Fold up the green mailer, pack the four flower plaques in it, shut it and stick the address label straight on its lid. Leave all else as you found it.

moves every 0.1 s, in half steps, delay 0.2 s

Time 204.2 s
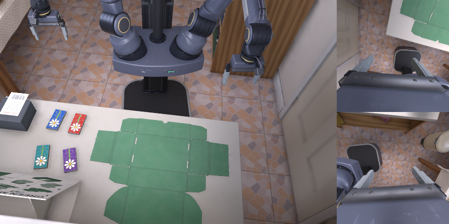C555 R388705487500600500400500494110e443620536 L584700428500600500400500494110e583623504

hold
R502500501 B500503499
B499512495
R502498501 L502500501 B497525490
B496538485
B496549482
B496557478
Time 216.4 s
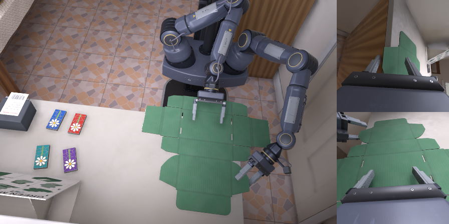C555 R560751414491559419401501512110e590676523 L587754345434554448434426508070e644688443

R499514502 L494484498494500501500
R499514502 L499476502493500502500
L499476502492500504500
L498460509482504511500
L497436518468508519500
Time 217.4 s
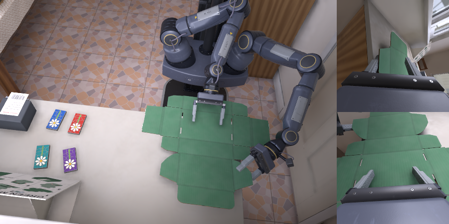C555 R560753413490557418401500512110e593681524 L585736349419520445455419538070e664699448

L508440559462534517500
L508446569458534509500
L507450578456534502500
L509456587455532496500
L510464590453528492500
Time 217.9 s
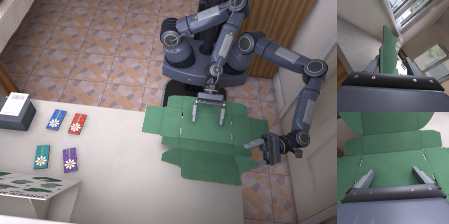C555 R560753413490557418401500512110e593681524 L588721363405492470482434573070e671705452

L511478591454526488500
L512490594454524485500
L513500592453522482500
L513508590452518481500
L512518587452516481500
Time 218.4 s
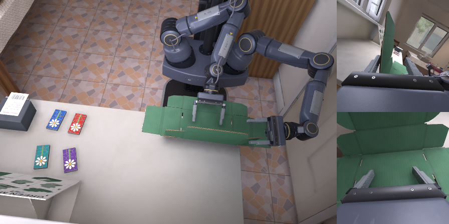C555 R560753413490557418401500512110e593681524 L591715386400495496497471596070e679699461

L513526582452514481500
L513536580450512480500
L512544577449510482500
L511554571450506483500
L509560564450504483500
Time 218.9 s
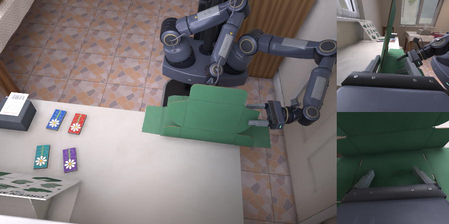C555 R560753414490557418401500512110e593681524 L594721408401513506508515599070e686693474

L510566557449500484500
L508568549448498486500
L506548532464498491500
L502520514485500494500
hold
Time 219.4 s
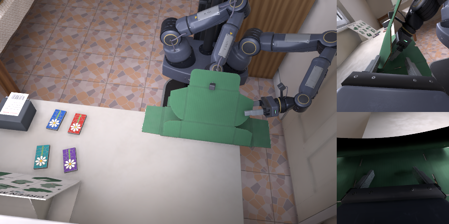C555 R560753414490557418401500512110e593681524 L597737423404527497513555582070e693695486

hold
L495480486516502505500
L493454470533502510500
L488440456544502511500
L487438450548500513500
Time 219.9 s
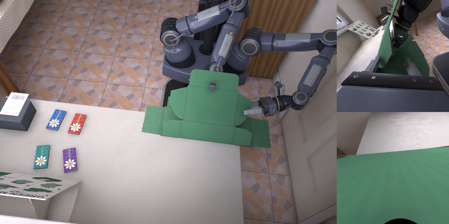C555 R560753414490557418401500512110e593681524 L597736421404526499513552584070e692694483

L487444448548498513500
L488450443546496515500
L485454436546494515500
L485460434545492516500
L486466432544490515500
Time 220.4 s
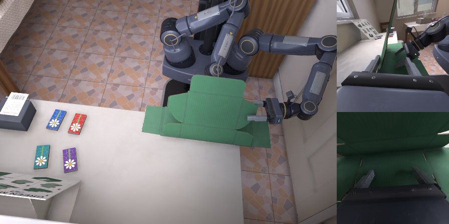C555 R560753414490557418401500512110e593681524 L594722407401513506508514599070e684694471

L486472429544490518500
L485480426544488518500
L487488425542486517500
L487494430536484515500
L489500444530484510500
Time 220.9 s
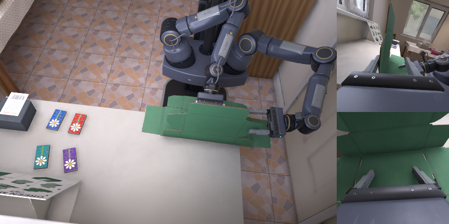C555 R560753414490557418401500512110e592681524 L591714389400497499500475597070e677700459

L491504456524488508500
L494504465518490506500
L493504472515492504500
L494504478512492504500
L496504482510494503500
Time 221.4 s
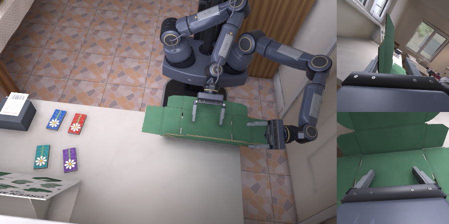C555 R560753414490557418401500512110e592681524 L589715376401490487493453588070e674703454

L499506484509494502500
L520506490507496500500
L547510498507496500500
L566512502507496500500
L569512505506496502500
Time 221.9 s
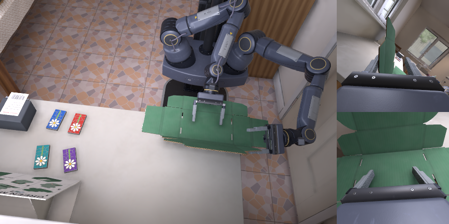C555 R560753414490557418401500512110e592681524 L591717372402489482491445583070e674704455

L545508504
L519502502502498501500
hold
hold
hold
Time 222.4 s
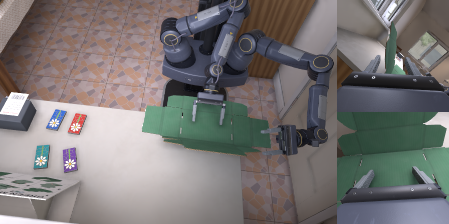C555 R560753414490557418401500512110e593681524 L603719372403489478489442580070e678705458

hold
hold
L496498502
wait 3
L494520498517498480460
L488540496535494464460
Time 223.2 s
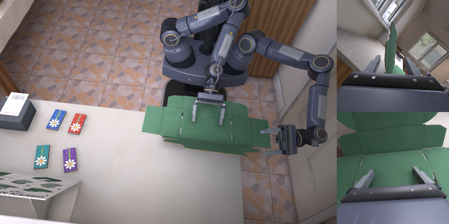C555 R560753414490557418401500512110e593681524 L603719372403489478489442580070e678705458

L486550495544492455460
L488552493545492454500
L488550493543494452460
L486548495543494452460
L488550496542492454500
